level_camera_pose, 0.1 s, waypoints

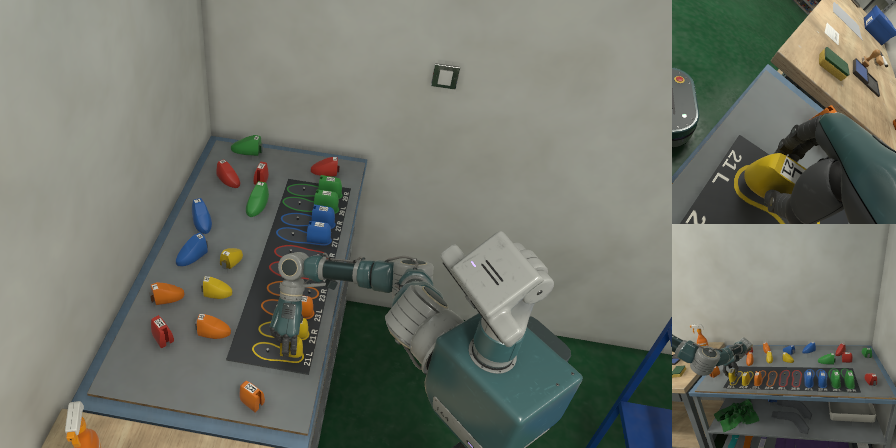R -23 1446 1068, 1 100 -1, -14 0 -99, 30, tips 15 25 124, 24 69 125, 6 70 125, -10 43 56, -22 42 51. Base. Camera 1519, 5 68 73, 100 -7 0
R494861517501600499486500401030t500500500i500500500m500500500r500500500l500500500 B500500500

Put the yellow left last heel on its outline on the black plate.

R494865518500600499487499401016t503534487i498482494m499482493l501500500
